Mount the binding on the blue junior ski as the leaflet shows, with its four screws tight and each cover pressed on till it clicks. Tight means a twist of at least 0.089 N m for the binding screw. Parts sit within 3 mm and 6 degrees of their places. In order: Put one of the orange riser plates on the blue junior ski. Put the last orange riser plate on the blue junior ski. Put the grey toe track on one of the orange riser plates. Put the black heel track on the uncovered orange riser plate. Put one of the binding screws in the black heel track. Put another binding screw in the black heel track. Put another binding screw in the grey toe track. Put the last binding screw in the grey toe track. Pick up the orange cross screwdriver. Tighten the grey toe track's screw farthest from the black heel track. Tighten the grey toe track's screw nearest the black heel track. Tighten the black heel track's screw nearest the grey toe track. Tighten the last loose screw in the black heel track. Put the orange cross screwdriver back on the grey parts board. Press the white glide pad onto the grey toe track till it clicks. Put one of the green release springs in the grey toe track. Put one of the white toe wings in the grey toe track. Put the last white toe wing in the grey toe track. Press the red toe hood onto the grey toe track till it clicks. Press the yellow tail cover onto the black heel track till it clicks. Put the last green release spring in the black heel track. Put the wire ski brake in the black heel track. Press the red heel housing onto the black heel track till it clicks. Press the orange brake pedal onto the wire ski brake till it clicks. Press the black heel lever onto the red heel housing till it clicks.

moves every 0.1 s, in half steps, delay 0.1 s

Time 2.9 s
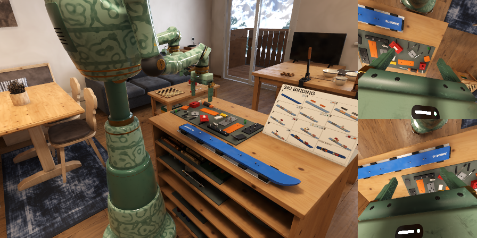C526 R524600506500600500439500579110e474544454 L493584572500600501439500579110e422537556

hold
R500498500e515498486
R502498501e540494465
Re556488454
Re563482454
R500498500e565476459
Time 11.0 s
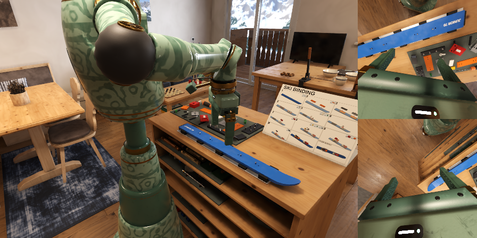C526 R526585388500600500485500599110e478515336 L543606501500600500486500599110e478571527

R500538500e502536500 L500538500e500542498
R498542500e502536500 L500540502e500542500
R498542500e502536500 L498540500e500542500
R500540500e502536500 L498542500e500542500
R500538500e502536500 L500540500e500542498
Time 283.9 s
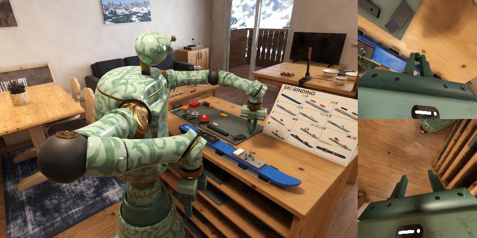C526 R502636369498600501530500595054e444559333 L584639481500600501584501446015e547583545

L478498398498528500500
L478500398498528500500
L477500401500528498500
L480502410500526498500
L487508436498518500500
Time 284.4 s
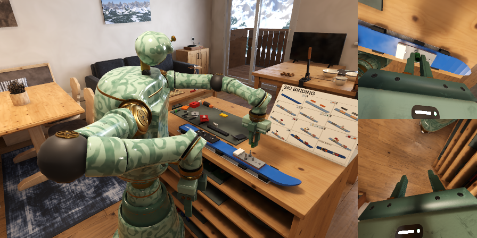C526 R502636369498600501530500595054e444559333 L578639454500600501567501426015e549584521

L493514464498510500500
L497510487
hold
hold
hold
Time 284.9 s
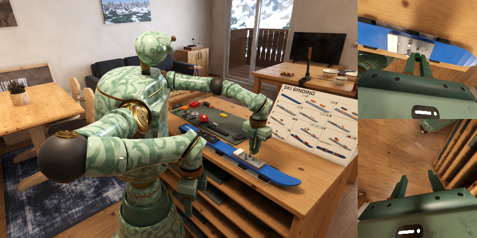C526 R502636369499600501530500595054e444559333 L577641446500600501561500421015e547586512

hold
hold
hold
L500498502
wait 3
L502506500
L504514501
L502518500
L500518500
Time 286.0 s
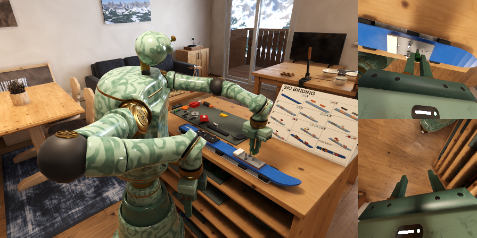C526 R502636369499600501530500595054e444559333 L577643447500600501562501421015e547587512

hold
L500502502
hold
hold
L498500500
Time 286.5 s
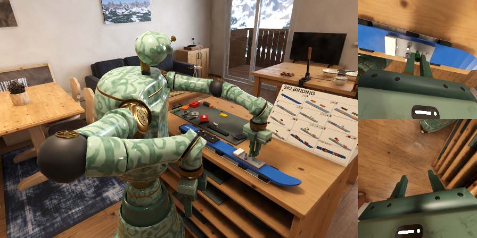C526 R502636369499600501530500595054e444559333 L577645447500600501562500421015e547589512

L498504500
L500506500
L500508500
L500508500
L500508502
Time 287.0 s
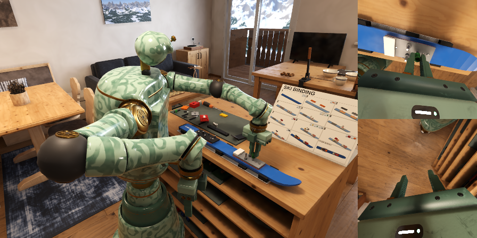C526 R502636369499600501530500595054e444559333 L577647447500600501561501421015e547590512

L498508502
L498510500
L500510500
L500508500
L500508500
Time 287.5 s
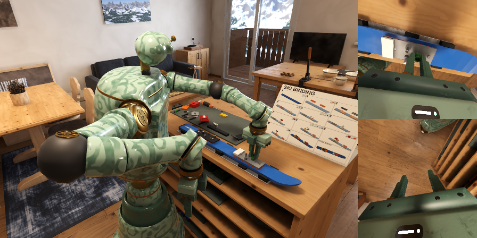C526 R502636369499600501530500595054e444559333 L577650447500600501562501421015e547591512

L500508502
L500508502
L500508502
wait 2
L500504502
L500500500500502500510
hold
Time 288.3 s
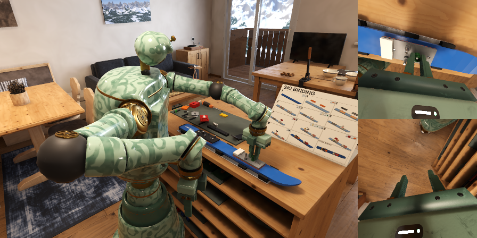C526 R502636369499600501530500595054e444559333 L577651447500600500562500421015e547592512

hold
hold
L498496502
L500492502
L500486500
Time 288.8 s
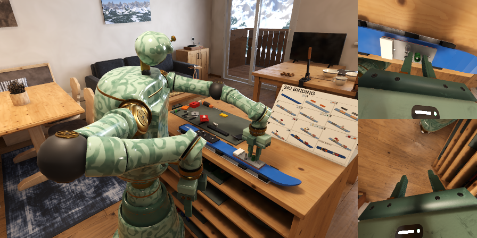C526 R502636369499600501530500595054e444559333 L577650447500600500561500421025e547592512

L500478500
L498470502
L496466507500496500500
L494468519500492500500
L488480549500480502500
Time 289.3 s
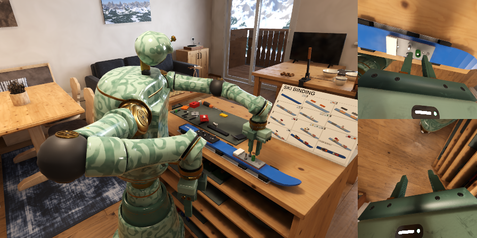C526 R502636369499600501530500595054e444559333 L577643448500600500562500422025e547589513

L481490580500468502500
L476496597500462500500
L473500603500460500496
L472500605502460502500
L474500605502460502500
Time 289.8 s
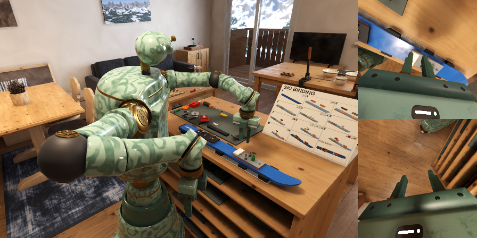C526 R502636369499600501530500595054e444559333 L572641470501600499583499445021e548585537

L474502605502458502500
L472500605502458502500
L472500605502458502500
L472500605502458502500
L474502605502458502500
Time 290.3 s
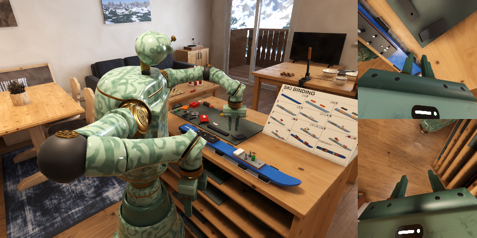C526 R502636369499600501530500595054e444559333 L565642499501600500598499481021e540582564

L474500605500460502500
L472500605500460502500
L472500605502458500500
L474502605502458500500
L474502605502458502500
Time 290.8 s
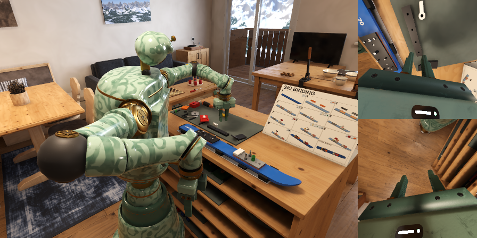C526 R502636369499600501530500595054e444559333 L558642527501600499598499519021e522580587

L476508599502460502500
L478518587502466500500
L484536556502478500500
L493552523
L499552506
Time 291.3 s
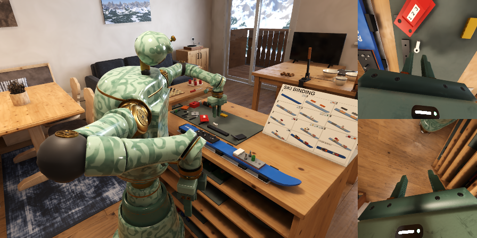C526 R502636369499600501530500595054e444559333 L553648548500600500589500546021e502582599

L500542502
L500522500
L500506500
hold
hold
L493504507500498500500
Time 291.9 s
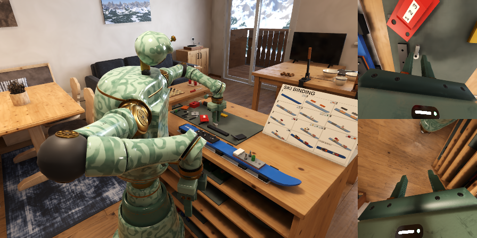C526 R502636369499600501530500595054e444559333 L553655548500600500589500546021e503584598

L487512512500496500500
L487518512500494500500
L490522510
L495524505
L498520502
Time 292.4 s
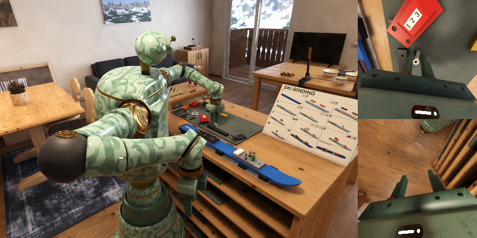C526 R502636369499600501530500595054e444559333 L550659550500600500587500549021e501585599

L500510500
hold
L498500500
L498500500498500500479
hold
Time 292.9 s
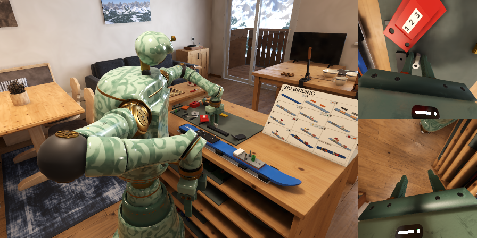C526 R502636369499600501530500595054e444559333 L550662550500600500587500549021e501586599

hold
hold
L500496500
L500482500
L500464500
L500446500
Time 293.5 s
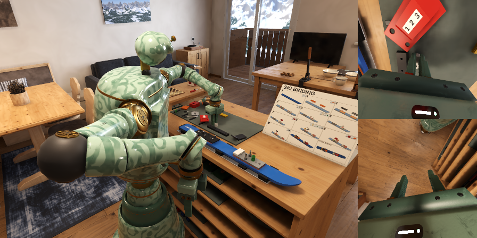C526 R502636369499600501530500595054e444559333 L550660550500600499587500549009e500585600

L500434500
L501430496
L503434484502498500500
L514456452502492500500e544482483
L523480419500490502500
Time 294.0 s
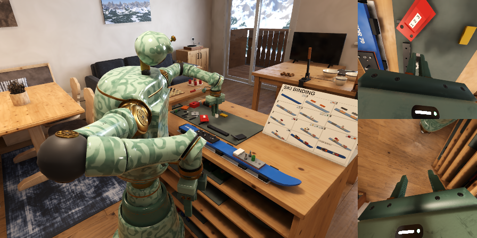C526 R502636369499600501530500595054e444559333 L550643549501600500587500550009e499582600

L528494402500488502500
L527502397500488500500
L527502399498488498500
L527502399498486500500
L527502397498486500500
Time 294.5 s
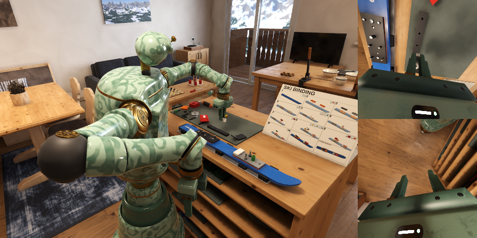C526 R502636369499600501530500595054e444559333 L558641524500600500581500559009e522579586

L527502397498488500500
L527500397498488498500
L529500398500486498500
L529502398498488500500
L529502398498488500500
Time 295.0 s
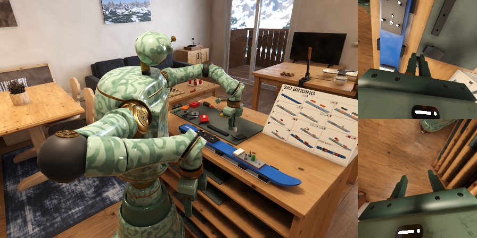C526 R502636369499600501530500595054e444559333 L565642496500600501573500569009e540577563

L527502397498486498500
L527500399498486498500
L528500404498488498500
L527502410498490498500
L518502430498492500500
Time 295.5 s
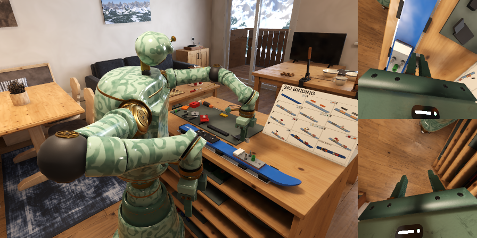C526 R502636369498600501530500595054e444559333 L573642469499600501564500577009e549577536

L514500454498494500500
L509498477
hold
L500500502
hold
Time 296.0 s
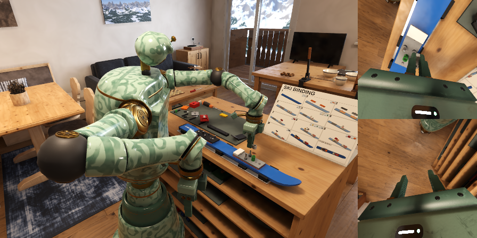C526 R502636369499600501530500595054e444559333 L576642457500600500560500580009e549578524

L498500500
L489500496
L475502491
L464504484500502498500
L461504482
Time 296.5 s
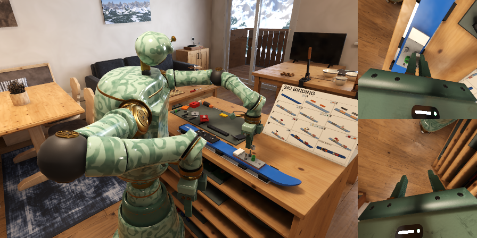C526 R502636369499600501530500595054e444559333 L573643456500600500560500580009e549578524

L466504485500502502500
L474506488
L485504495
hold
hold
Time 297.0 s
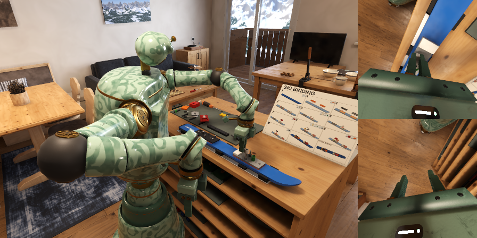C526 R502636369499600501530500595054e444559333 L566644453500600500562500579009e549578523

L500500500
L500504500
L498508500
L498510500
L500510500
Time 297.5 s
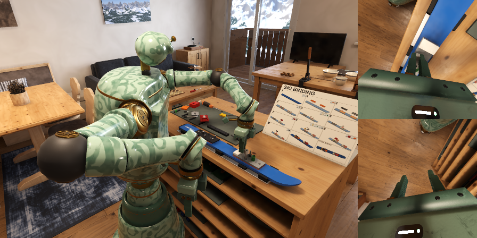C526 R502636369499600501530500595054e444559333 L566645453499600500562501579009e549578522

L500510502
L500510502
L500510502500500498500
L500510502
L500510502
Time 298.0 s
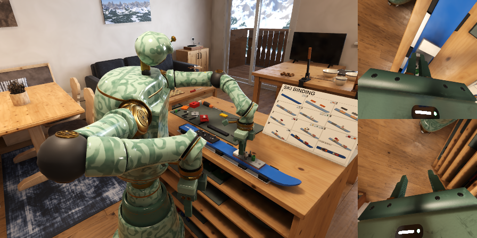C526 R502636369499600501530500595054e444559333 L566648453500600500562500579009e549580522

L500510500
L500512500
L500510502
L500506502
hold
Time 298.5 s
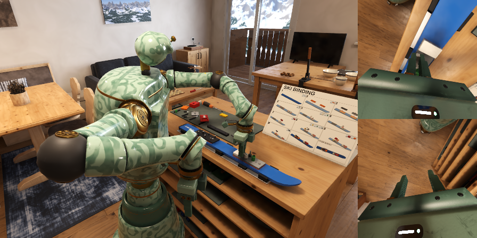C526 R502636369499600501530500595054e444559333 L566650453501600500562500579009e549582522

hold
L500504502500500500500
L500500502500500498510
hold
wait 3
L500494500
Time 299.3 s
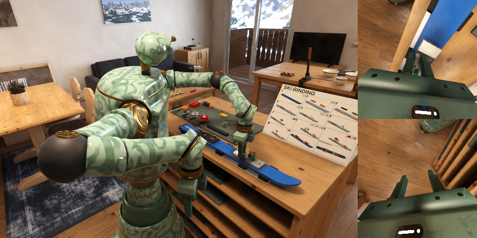C526 R502636369499600501530500595054e444559333 L566651453501600500562499579019e549581522

L500486500
L500476500
L498470502
L496466509500498502500
L496468522500494502500
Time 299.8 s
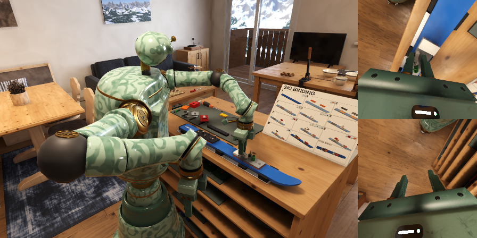C526 R502636369499600501530500595054e444559333 L566646453501600500562499579019e549579523

L493480554500488502500
L487492585502482500500
L485498603502478500500
L484498607500476500503
L482500609500476502500
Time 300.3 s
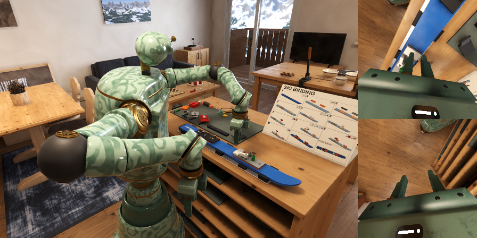C526 R502636369499600501530500595054e444559333 L563642470501600500551500586019e548573539

L482500609502476502500
L483502611502478502500
L483500611502478500500
L481500611502476500500
L481500611502476500500
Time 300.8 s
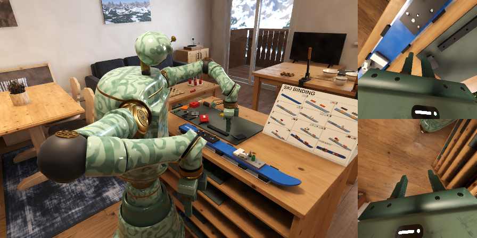C526 R502636369499600501530500595054e444559333 L559642499501600499531500595022e537572567

L484500609502476502500
L484502609502476502500
L483502611502476500500
L483500611502476500500
L483500611500476500500
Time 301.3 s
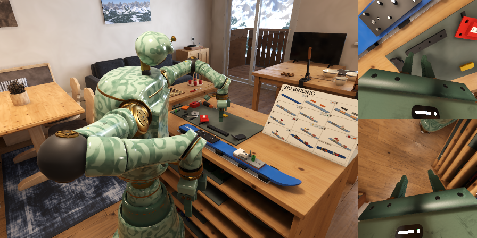C526 R502636369499600501530500595054e444559333 L555642529501600500509500600022e517574590

L481502611502476500500
L482500609502476502500
L484500609502476502500
L483500611502476500500
L483502611502476500500
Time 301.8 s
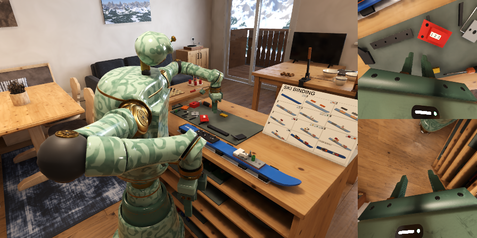C526 R502636369499600501530500595054e444559333 L550642558500600499486501599022e493580602

L483500611502476500500
L483500611502476500500
L483500611500476500500
Re502500500 L483502611502476500500e459516502
L483500611502476500500
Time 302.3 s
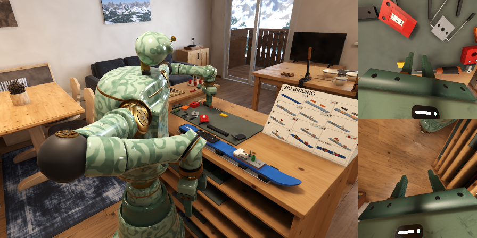C526 R502636369499600501530500595054e444559333 L546642587500600499464501593022e475584605

L483500611502476500500
L483500611502476500500
L483500611502478498500
L483500611502476500500e502504498
L483500611502476500500e513502499
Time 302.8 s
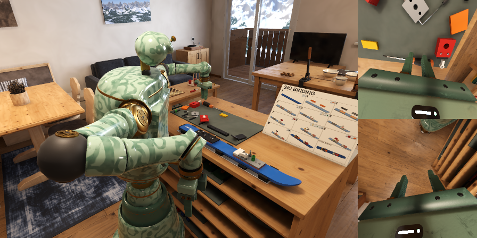C526 R502636369499600501530500595054e444559333 L541642617501600499445501584022e470585605

L484500609502476500500e521498498
L484504605502478500500
L488524579502484498500
L494544548504490499500
L498550522
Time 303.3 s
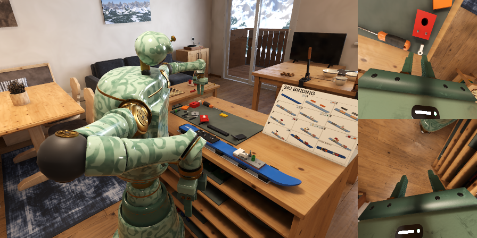C526 R502636369499600501530500595054e444559333 L537645644501600498429502571022e476584605

L498542508502498500500
L500522502
L500506502
hold
hold
